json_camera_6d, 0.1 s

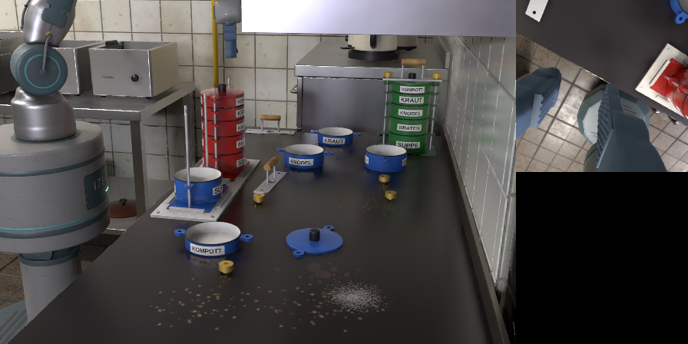R -78 -342 1736, 2 94 33, 1 33 -95, 40. Base. Camera 505, 0 -95 -32
{"arm": {"position": [-0.078, -0.342, 1.736], "rotation": [1.000, -0.027, 0.004, 0.013, 0.326, -0.945], "gripper": 0.040}, "base": [0.000, 0.000, 0.000]}

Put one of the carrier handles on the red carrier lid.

{"arm": {"position": [-0.077, -0.342, 1.737], "rotation": [1.000, -0.028, 0.004, 0.013, 0.327, -0.945], "gripper": 0.040}, "base": [0.000, 0.000, 0.000]}
